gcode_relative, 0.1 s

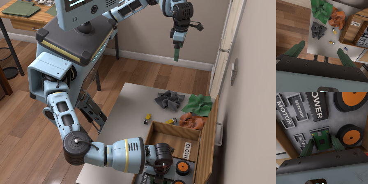R 565 -410 72, 0 0 -100, 100 1 0, 58. L 522 110 385, 0 0 -100, 0 -100 0, 110. Base. Camera 643 -932 1096, -22 69 -69, 96 29 -2

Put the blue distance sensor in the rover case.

T1 G91 G1 X0.0 Y0.0 Z5.0 A0.0 B0.0 C0.0 S66.0
